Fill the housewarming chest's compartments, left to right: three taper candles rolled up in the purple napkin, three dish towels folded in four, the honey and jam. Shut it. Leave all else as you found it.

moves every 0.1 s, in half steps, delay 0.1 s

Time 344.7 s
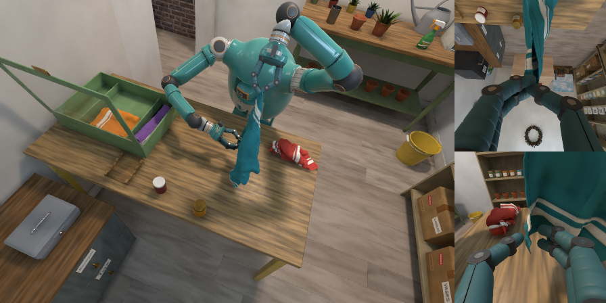C554 R534722425592524470469500405018t500483646i512518647m488517647e443708506 L539620399475570434593500464000t500502642i512500644m488495646e617617421

Rt500506500i500495500m500494500
Rt500506500i500495500m500494500
Rt500506500i500494500m500494500
Rt500506500i500494500m500493500
Rt500506500i500494500m500493500
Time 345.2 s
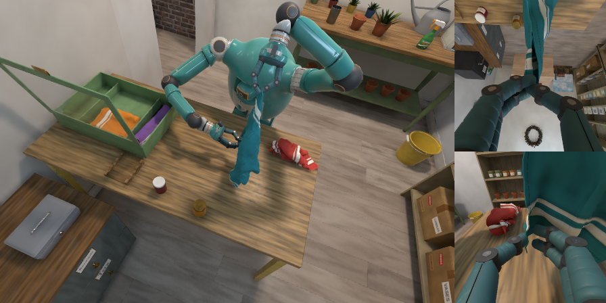C554 R534722425592524470469500405001t500492646i512511647m488509647e443708506 L539620399475570434593500464000t500502642i512500644m488495646e617617421

Rt500506499i500494499m500493499
Rt500504499i500493499m500493498
Rt500502498i500493499m500495498
Ri500493499
Rt500508497i500495498m500493497
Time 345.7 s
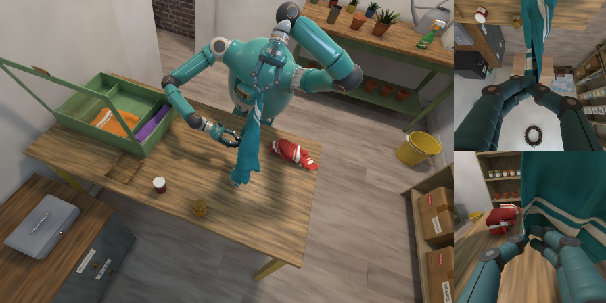C554 R534722425592524470469500405000t500492647i512506648m488506648e443708506 L539620399475570434593500464000t500502642i512500644m488495646e617617421

Rt500517493i500490495m500487494
Rt500524488i500485492m500482491
Rt500524486i500483490m500480490
hold
hold
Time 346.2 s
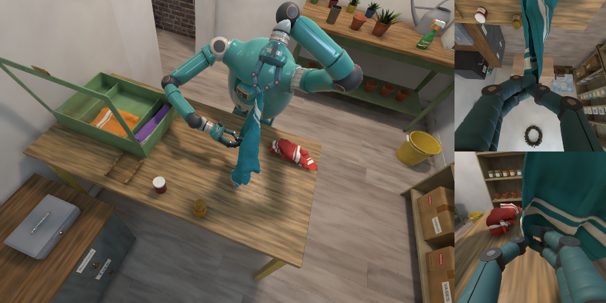C554 R534722425592524470469500405000t500496646i512506647m488503647e443708506 L539620399475570434593500464000t500502642i512500644m488495646e617617421

hold
hold
hold
hold
hold
hold
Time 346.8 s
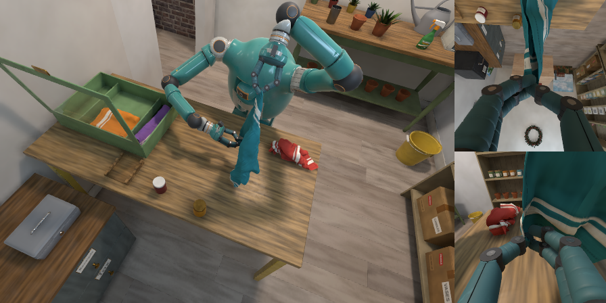C554 R534722425592524470469500405000t500496645i512506647m488503647e443708506 L539620399475570434593500464000t500502642i512500644m488495646e617617421

hold
R473486504502500507500 L510508495505498498500
R444472511504500512500 L521518491512496496500
R433466513505502515500e461436524 L526522488515494495500
R434468515507500515500 L528522487515494495500
R433466513504500517500 L528522487515494495500
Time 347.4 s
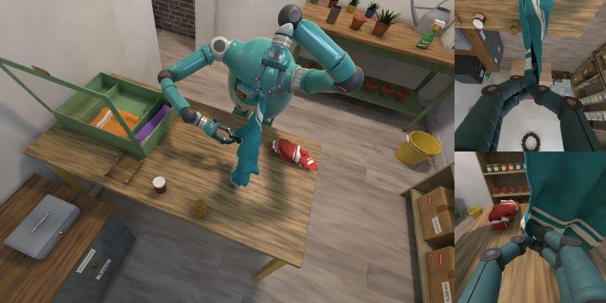C554 R525717426590531470468500405000t500496645i512506647m488503647e438700509 L543623398478575438594500467000t500502642i512500644m488495646e618618420

R434466511504500517500i500482491 L526522488515494495500t500487493e515506499
R436466512505500515500 L523522490515494495500e513504501
R436462510505502515500 L521522491515494495500i500510495e513502501
R439458509506502517500 L518522492515496495500e512500502
R440456507505502519500 L515522493515496495500e510500502
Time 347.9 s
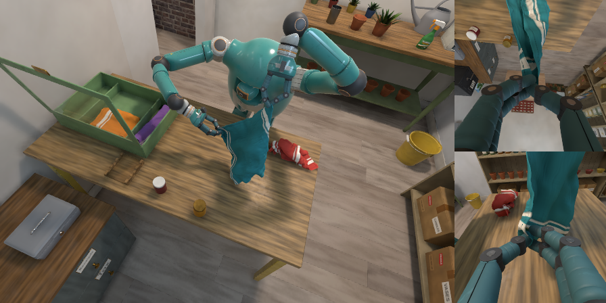C554 R507708430584546471467500406000t500496645i512506647m488502647e431686516 L549630395485584448596500472000t500501642i512500644m488494646e622620419

R443456504505504521500 L513522494515496495500e503504497
R445448503505504521500 L508520495514496497500e501504496
R445450503507504522500 L507522494514494497500m500516492e501504498
R445450503505504521500 L508522495517494496500e500502500
R446448501505504521500 L508520497515496495500e502500501
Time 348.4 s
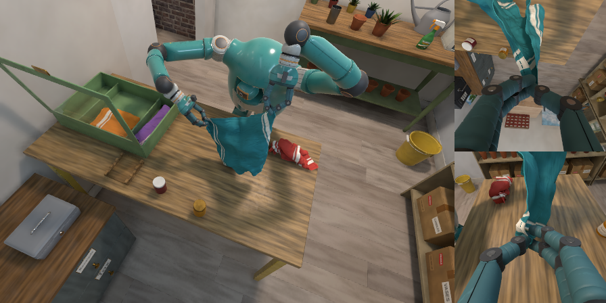C554 R491696431573562471464498407000t500496645i512506647m488502647e429671519 L553636394490591459597500476000t500501642i512500644m488494646e624620419

R446448501505504521500 L508520497514496497500e503502499
R449448500507504522500 L508522495514496497500e501504496
R451448500506504524500 L507524494516496498500
R456442496505504526500 L506522496515496501500
R460442493505504526500 L506524496513496505500
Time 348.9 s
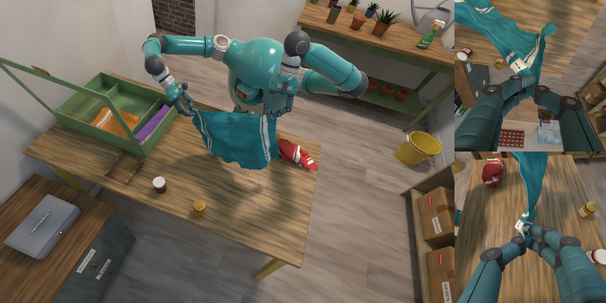C554 R477682432558576471461495408000t500497645i512506647m488501646e431659518 L555642393494596472598500480000t500501642i512500644m488494646e624621418

R467436492506502528500 L505524498514496508500
R469434490506502528500 L505524498514496509500
R472432489506502530500 L505524498513496511500
R473432487506502530500t500520488 L505524498514496509500
R473432487506502530500 L503524497514496509500
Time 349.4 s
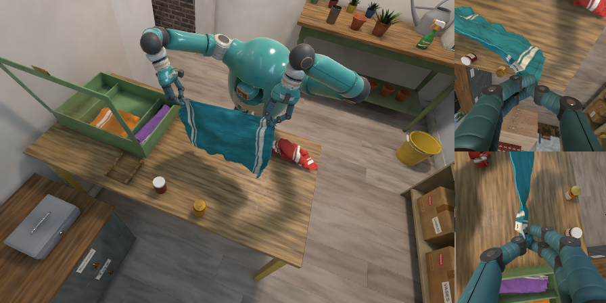C554 R467665430536590475460490409000t500497645i512506647m488501646e437646510 L556648392488598484598509484000t500501642i512500644m488494646e628626416

R475438488505502526500 L503522497512496509500
R484460492502500516500 L503514499506496507500
R494486498502500507500 L502504501503498503500
hold
hold
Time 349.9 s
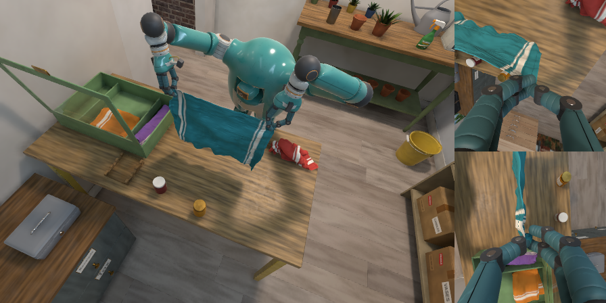C554 R461652427519596478461487409000t500497645i512506647m488500646e445637502 L557653392482598492598517488000t500501642i512500644m488494647e632629415

hold
hold
hold
hold
hold
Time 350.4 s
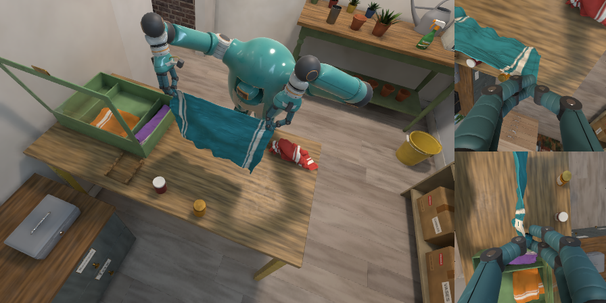C554 R461653428519596478461487409000t500498644i512506647m488500646e445637502 L557653392482598492598517488000t500501642i512500644m488494647e632629415

hold
hold
hold
hold
hold
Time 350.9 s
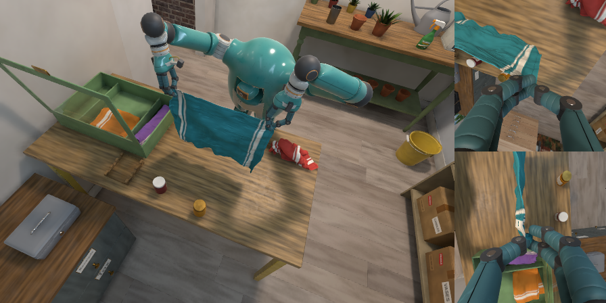C554 R461653428519596478461487409000t500498644i512506647m488501646e445637502 L557653392482598492598517488000t500501642i512500644m488494647e632629415

hold
hold
hold
hold
hold
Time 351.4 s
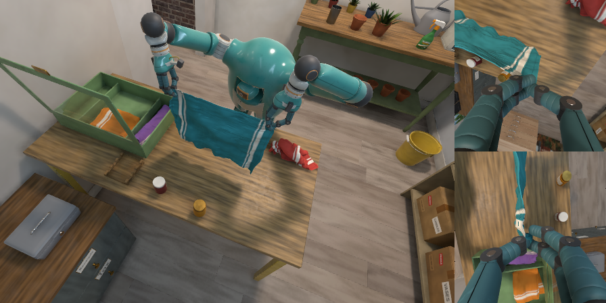C554 R461653428519596478461487409000t500498644i512506647m488501646e445637502 L557653392482598492598517488000t500501642i512500644m488494647e632629415

hold
hold
hold
hold
hold
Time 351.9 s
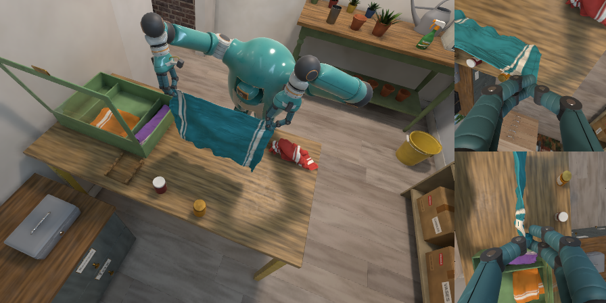C554 R461653428519596478461487409000t500498644i512506647m488501646e445637502 L557653392482598492598517488000t500501642i512500644m488494647e632629415

hold
hold
hold
hold
hold
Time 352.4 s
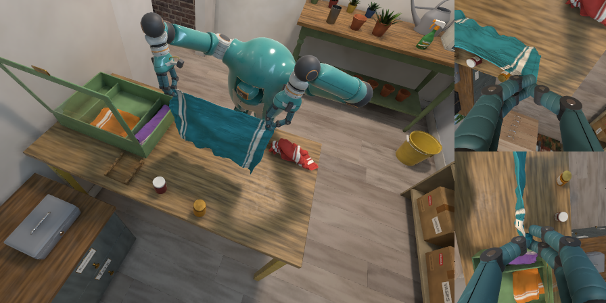C554 R461653428519596478461487409000t500498644i512506647m488501646e445637502 L557653392482598492598517488000t500501642i512500644m488494647e632629415

hold
hold
hold
hold
R492516482497500501500 L494516483498502499500
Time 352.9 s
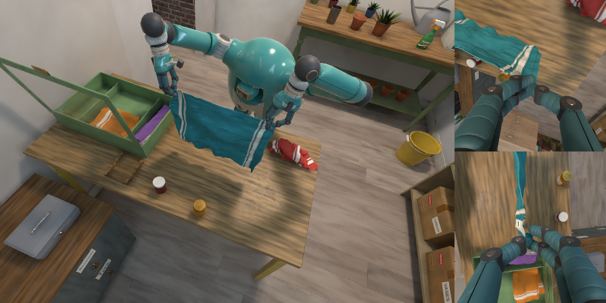C554 R461653428519596478461487409000t500498644i512506647m488501646e445637502 L557653392482598492598517488000t500501642i512500644m488494647e632629415

R485532466e503512486 L488532465496504500500
R483542459497502501500e504510484 L484540458496504500500
R483538459495502502500e503514482 L486538458495504502500
R483536459495502502500e505518482 L487538461495504502500
R483536461495502502500 L487536461496502500500
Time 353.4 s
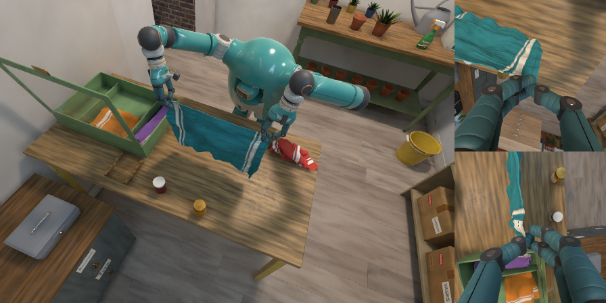C554 R457661419518595475461484409000t500498644i512506647m488501646e445639499 L554661383481598489597517484000t500501642i512500644m488494647e630632413

R484538464495502502500 L486538463496502500500
R487538467 L489538466496504500500
R492536482 L495534481
R498532499500500500500 L501532498500502500500
R504530517503500499500 L506530517503502499500
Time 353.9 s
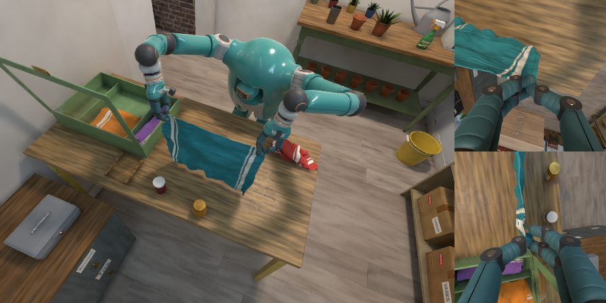C554 R454671411516595473460481410000t500498644i512506647m488501646e446644495 L551671375481597487597517481000t500501642i512500644m488494647e628636411

R511528528505498498500 L511530528
R512528535505498498500 L514528535505500498500
R515528540508498497500 L515528540508500497500
R516526547510498497500 L517528545510502497500
R519526552510498495500e478504534 L519526550510502495500e524502509
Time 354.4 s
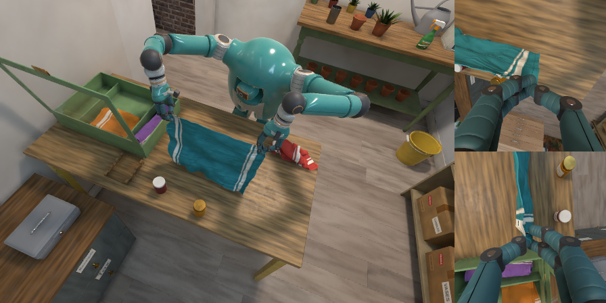C554 R457679420519596478461487409000t500498644i512506647m488501646e441649501 L554679384483598491597515481000t500501642i512500644m488494647e633638411

R520526555510496495500 L522524554512502496500e524498511
R520524555510496495500 L520524555512502496500
R520524553510496495500 L520524553510502495500
R519528552510498495500 L520528553510502495500
R519528550510498495500 L519528550510502495500
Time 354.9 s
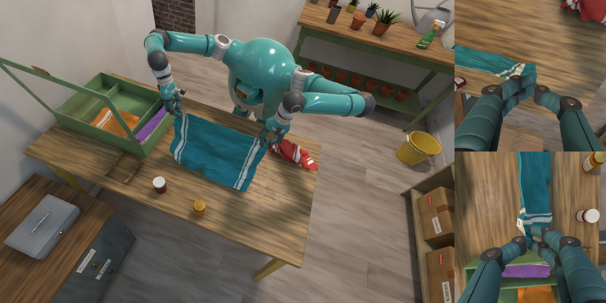C554 R463686434523597487463496407000t500498644i512506647m488501646e435650510 L560686398486599501597514481000t500501642i512500644m488494647e640639414

R518526548510496495500 L518530548512504496500
R518530548510496495500 L519530546510504497500
R515532544510498497500 L517532545510504497500
R515532544510498497500 L518532543510506497500
R516530542510498495500 L516532542510506497500
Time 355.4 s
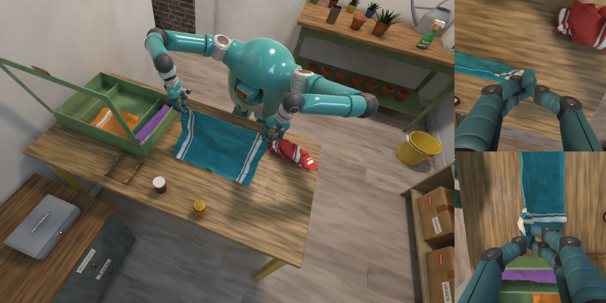C554 R468694447526597496465505406000t500498644i512506647m488501646e432654518 L565694411489599511597513479000t500501642i512500644m488494647e645642415

R516532542510496495500 L516532542510506497500
R516532542510496497500 L516532542510506497500
R517532545510498497500e494506521 L518532543510506495500
R517532545510498495500e494500526 L518532543510504495500
R515534544510498495500e495508519 L516532542510504497500
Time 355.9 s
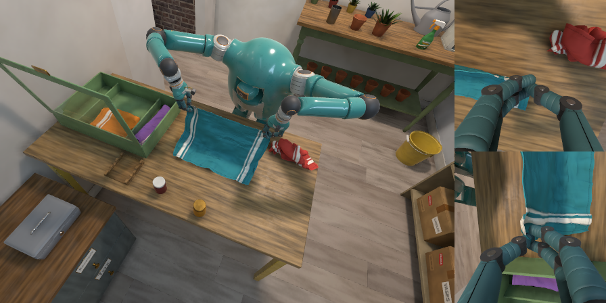C554 R472703459529596505468515406000t500498644i512506647m488501646e430656524 L570703423493598520596512474000t500501642i512500644m488494647e648644416

R515530540508498497500e494510521 L515530540509506499500
R510520525505498498500e498504510 L510520525505504498500
Re500496504
hold
L500502500
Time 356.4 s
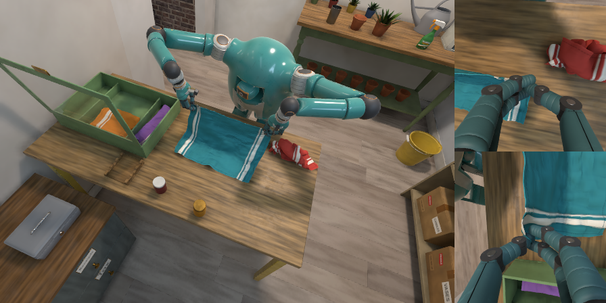C554 R475708466531595510470520407000t500498644i512506647m488501646e429657528 L572708430495597524595511472000t500501642i512500644m488493647e650645417

hold
hold
hold
hold
Rt500519489
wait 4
R499500497502500501500 L500502496
R493508485505500504500 L491510479501500498500
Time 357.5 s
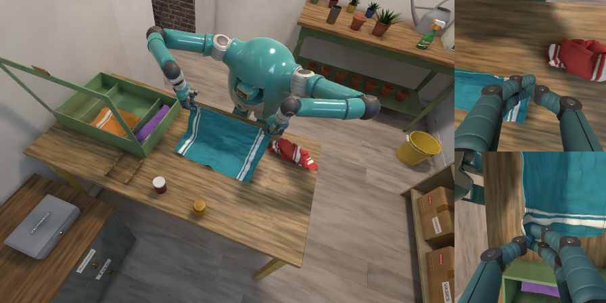C554 R475708466531595510470520407000t500498644i512506647m488501646e429657528 L572708430495597524595511472000t500501642i512500644m488493647e650645417

R486518469507498509500 L480518462501500496500
R483522461508498512500 L475522454502500494500
R483522461508498512500 L473522453502502494500
R482526463507500509500 L476524457503502497500
R483530466507500505500 L479528460503500497500
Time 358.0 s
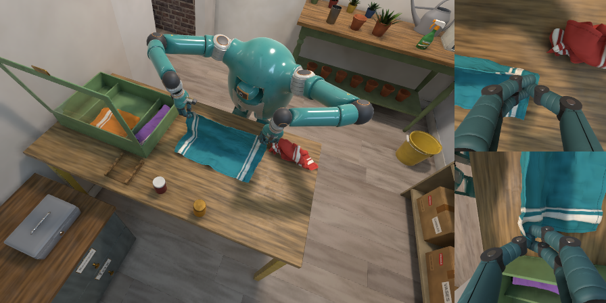C554 R471712458523596517469524408000t500498644i512506647m488501646e431659518 L567713420499597526596508472000t500501642i512500644m488493647e642647412

R483536466 L481534461503500497500
R483538466504498500500 L480538462503500499500e468514483
R481540467 L480540462503500499500e470514484
R482540468504500500500 L480538462504500500500e468514483
R483538466504500500500 L481538465504500500500
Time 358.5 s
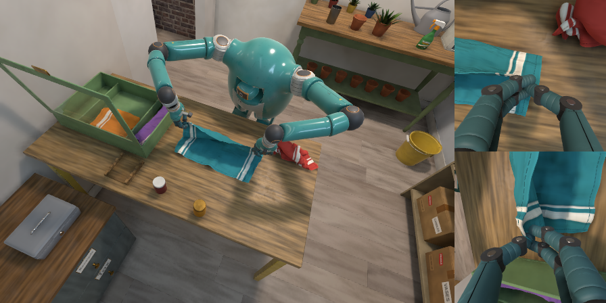C554 R466722449523595521469528409000t500498644i512506647m488501646e433665508 L561722410501595530596507472000t500501642i512500644m488493647e634651407

R485538466 L481538465503500499500
R485536471503500499500 L485536466503502499500
R487534473503500499500 L487534472503502499500
R488532476 L488532474503500499500
R491532477502500501500e516510476 L488530474
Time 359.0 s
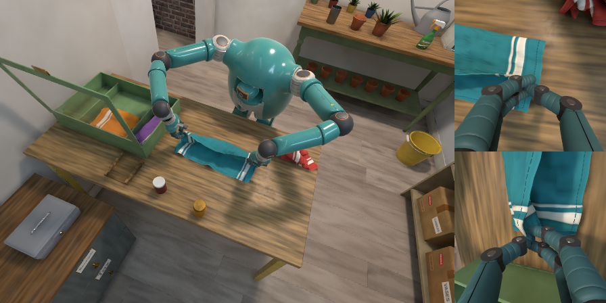C554 R462732440524594525470531410000t500499644i512506647m488501646e437671500 L557732401503594533596507471000t500501642i512500644m488493647e625656403

R491532477 L490530475
R492530476500498500500 L490530477500500500500
R490532477 L490532477
R489532479502500501500 L490532475503500499500
R491530479503500499500 L490530475
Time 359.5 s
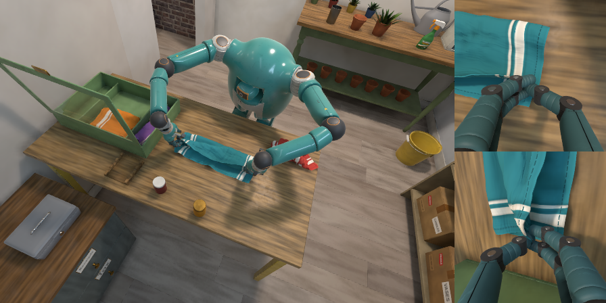C554 R459740434524594526471533410000t500499644i512506647m488501646e442675493 L554740394503594534596507472000t500501642i512500644m488493647e619662401

R493528478 L491528477
R495518485 L495518485
L498506495
hold
R499500502
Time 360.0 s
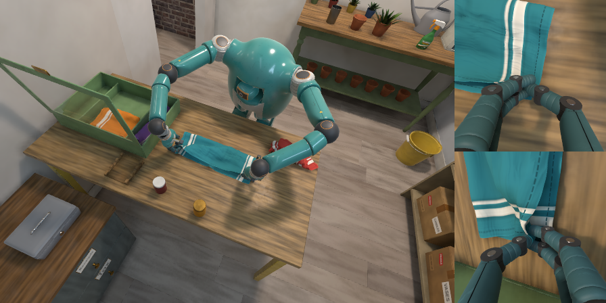C554 R458745431525593527471534410000t500499644i512506647m488501646e446679488 L553745391503594535596507472000t500501642i512500644m488493647e615666400

hold
hold
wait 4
R499500497 L498502493
R500500496499500502500 L497504486
R500502496497500501500 L496506483497500501500
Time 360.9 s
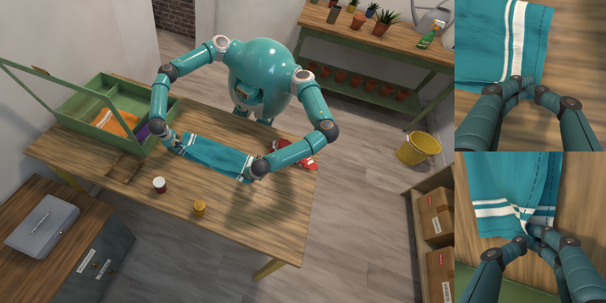C554 R457745431524593527471534410000t500499644i512506647m488501646e446679488 L553745390503594535596507472000t500501642i512500644m488493647e615666400

R500502496497500501500 L496506483
R497500497497502501500 L495506485496500500500
R499500497497502501500 L495506485
R499500497
hold
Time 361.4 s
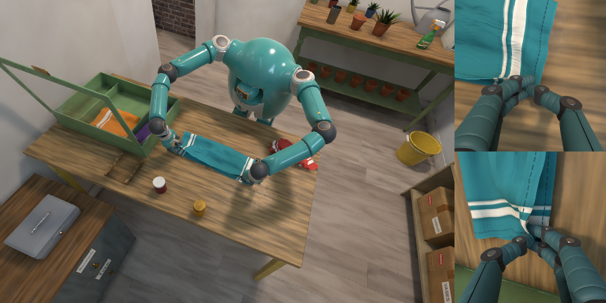C554 R457745430523594524470531410000t500499644i512506647m488501646e446679489 L551747386503595533596507472000t500501642i512500644m488493647e612667400

hold
hold
hold
Rt500518490i500482491m500485492 L499500497
R499500497t500509494i500490494m500493495 Lt500495497i500503498m500510494
Rt500493499i500504498m500508499 L500498500t500509502i500490501m500497498
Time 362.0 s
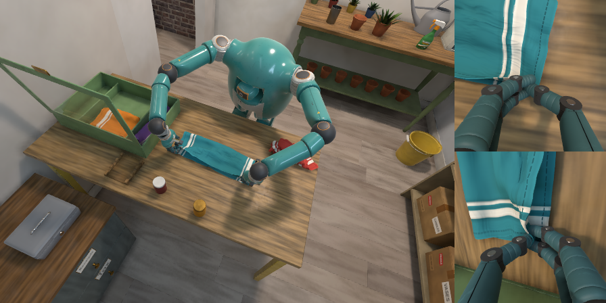C554 R457745429523594524469531410000t500499644i512506647m488501646e446679488 L551747385503595532596507472000t500501642i512500644m488493647e612667400

R499498497t500481501i500513499m500515500 Lt500519504i500482503m500488500
R499498497t500478502i500515499m500519501 L501498498t500522504i500483502m500486500
R499498497t500481502i500512500m500518501 Lt500517503m500488501
R499498497t500493501i500506501m500509501 Lt500506501m500495500
Rt500499501i500501501 L500498500
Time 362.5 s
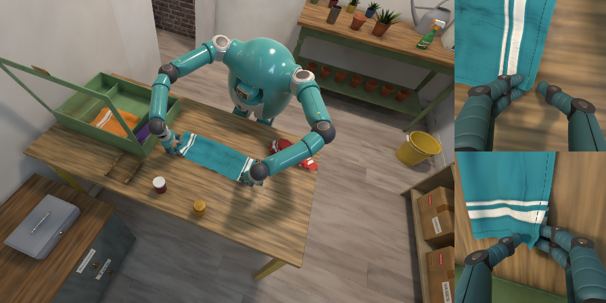C554 R457745429523594524470531410024t500478645i512520646m488518646e447679488 L551746385503595533596507472022t500521645i512482646m488481647e612667400

Rt500502500 Lt500499500
Rm500499500 Lt500499500
hold
hold
R495496490499500502500 L501490498497500503500
R493490480498500506500 L503478499492498503500
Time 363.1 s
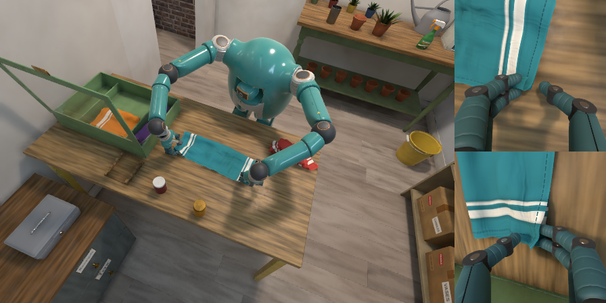C554 R456745428523594524469531410026t500478645i512521647m488521647e447679487 L551746385503595532596507472024t500521646i512480646m488480647e612667400

R496486477496500505500 L503472497492498503500
R497484480495500507500 L504472500492500503500
R499478480495494509500 L507464503489502500500
R503468482491488512500 L512458507486504497500
R510462485488486515500 L516452508485504494500
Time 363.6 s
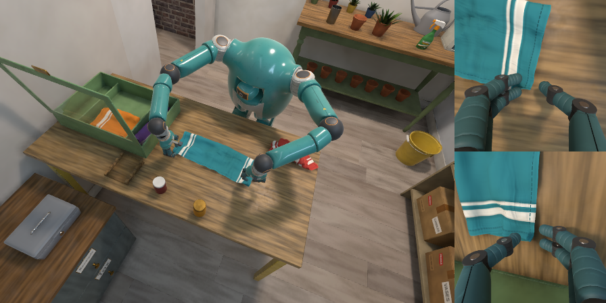C554 R455740422517596521470525408026t500478645i512521647m488521647e450677484 L553738385501597524595506471024t500521646i512480646m488480647e618662401

R515460489486486514500 L519452512485504494500
R521466491488480510500e493468508 L518458513487504495500
R528474494492474505500 L518466513491504496500
R535482498495470502500 L518474513494502498500
R540488502496466500500 L518480513497502501500
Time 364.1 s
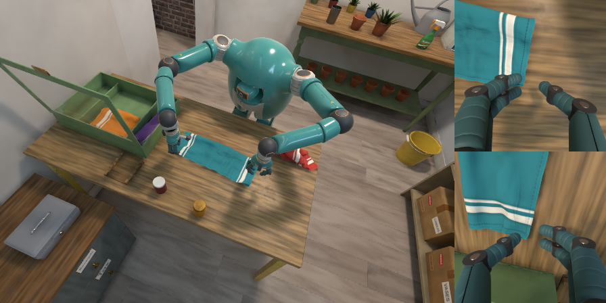C554 R461731420504599513486513402026t500478645i512521647m488521647e448669485 L558727388505599512594499467024t500521646i512480646m488480647e624653403

R544490504496464499500 L520480514497502501500
R546492503496464499500 L520480514497500501500
R546492503496464499500 L518482513497500501500
R545492505497464497500 L518484513497500501500
R545492505497464497500 L520484514497502501500
